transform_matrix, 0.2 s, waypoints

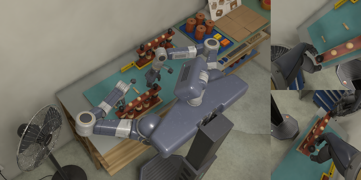R 412 -140 256, 1 -34 -94, -1 94 -34, 43, tips 15 18 125, 24 76 125, 6 76 125, -10 40 66, -22 39 60. L 416 137 254, -34 -5 -94, -93 -10 35, 44, tips 15 -17 125, 23 -76 125, 6 -76 126, -10 -40 66, -21 -39 60. Base. Camera -302 617 1650, 44 -36 -82, -63 -78 1
right matrix: -1.000 -0.013 0.009 0.412 -0.015 0.939 -0.343 -0.140 -0.004 -0.343 -0.939 0.256; gripper: 0.043; thumb: 0.015 0.018 0.125; index: 0.024 0.076 0.125; middle: 0.006 0.076 0.125; ring: -0.010 0.040 0.066; little: -0.022 0.039 0.060
left matrix: 0.114 -0.933 -0.343 0.416 -0.993 -0.105 -0.045 0.137 0.006 0.346 -0.938 0.254; gripper: 0.044; thumb: 0.015 -0.017 0.125; index: 0.023 -0.076 0.125; middle: 0.006 -0.076 0.126; ring: -0.010 -0.040 0.066; little: -0.021 -0.039 0.060
base: 0.000 0.000 0.000

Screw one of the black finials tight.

right matrix: -0.907 -0.394 0.146 0.412 -0.421 0.853 -0.309 -0.139 -0.003 -0.342 -0.940 0.248; thumb: 0.015 0.017 0.125; index: 0.024 0.075 0.125; little: -0.021 0.040 0.059
left matrix: 0.485 -0.821 -0.300 0.417 -0.874 -0.454 -0.173 0.138 0.006 0.346 -0.938 0.243; index: 0.023 -0.076 0.126; little: -0.022 -0.040 0.059
base: 0.000 0.000 -0.001
